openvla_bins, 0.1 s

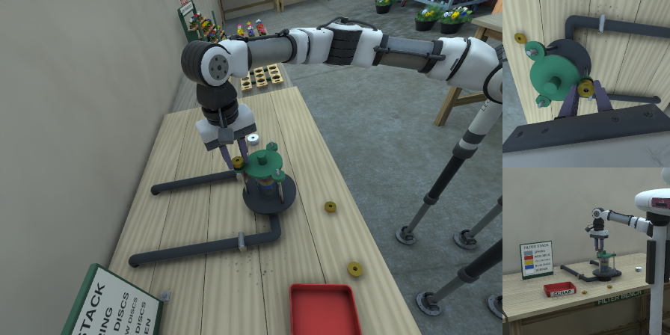R -33 -17 528, 18 69 70, -90 40 -16, 28. Base. Camera 534, -19 -69 -70

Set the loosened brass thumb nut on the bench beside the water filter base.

128 128 128 121 100 100 0 128 128 128
